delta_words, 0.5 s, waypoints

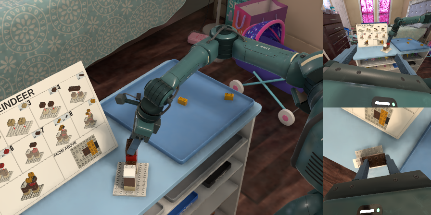R -69 927 924, -35 94 1, 5 0 100, 46. L 127 773 447, -61 7 79, 77 24 58, 110. Base. Camera 1039, 1 65 76, 100 -2 0

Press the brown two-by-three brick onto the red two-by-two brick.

R down 7 tipaway 0 close 10 L right 0 B499500500
